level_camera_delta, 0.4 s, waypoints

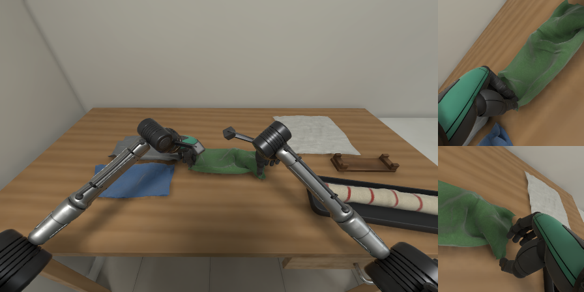R 139 426 390, 0 100 0, 40 0 92, 38, tips 14 20 124, 21 73 125, 4 73 125, -13 73 122, -28 75 109. L -94 439 419, 0 100 1, -37 1 -93, 0, tips 13 -42 125, 19 -52 126, 4 -49 126, -13 -47 122, -28 -49 109. Base. Head 0 35. Camera 1336, 0 65 76, 100 0 0

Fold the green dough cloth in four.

R498502499499515500501t499500500i500500500m500500500r500500500l500500500 L500501500500504500501t505472488i500517493m501508496r500500500l500500500 B500500500 E500500
